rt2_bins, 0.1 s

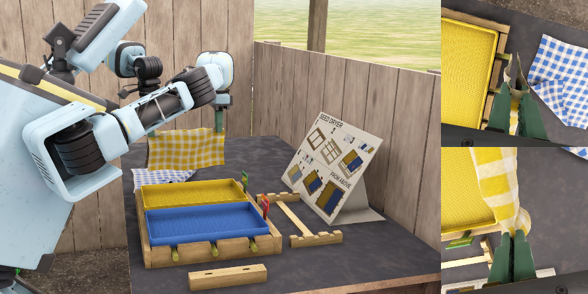R 623 -45 233, 0 -1 -100, 40 91 -1, 2. L 417 50 232, 1 0 -100, 41 91 0, 10. Base. Camera -304 -1219 600, 60 75 -28, 78 -62 1

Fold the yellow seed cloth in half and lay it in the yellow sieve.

0 128 128 128 128 128 128 252 128 128 128 128 128 128 243 128 128 128
